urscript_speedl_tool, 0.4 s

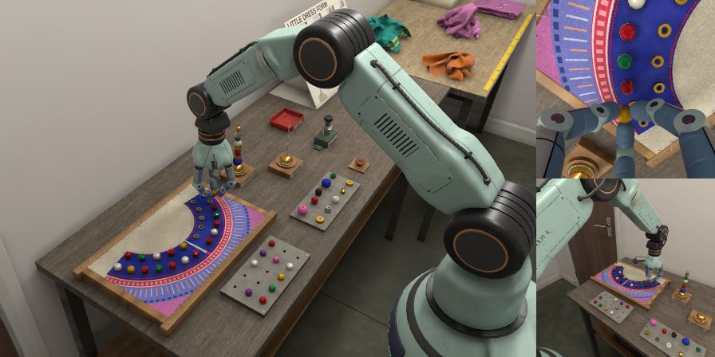R -93 770 913, 2 100 -1, -94 2 34, 12, tips 0 -15 145, 12 7 145, -11 6 145. Base. Camera 1646, 3 62 78, 100 -5 0

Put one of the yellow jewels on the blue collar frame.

speedl(in_tool([-0.009, 0.028, 0.012, 0.00, -0.01, -0.01]), a=5)
rq_move(255)
set_thumb([0.000, 0.000, 0.000])
set_index([0.000, 0.000, 0.000])
set_middle([0.000, 0.000, 0.000])
set_base([0.000, 0.000, 0.000])
